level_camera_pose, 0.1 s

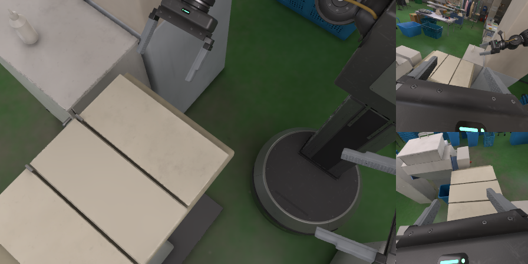R -74 618 385, -47 53 -70, -85 -4 53, 110. L 187 479 87, -87 28 41, 43 1 90, 110. Camera 999, -1 94 35, 100 1 0
R482654346453553430415496553110 L547620272413528541543501590110

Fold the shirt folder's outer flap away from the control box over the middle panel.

R481649346 L547615272413528541543501590110
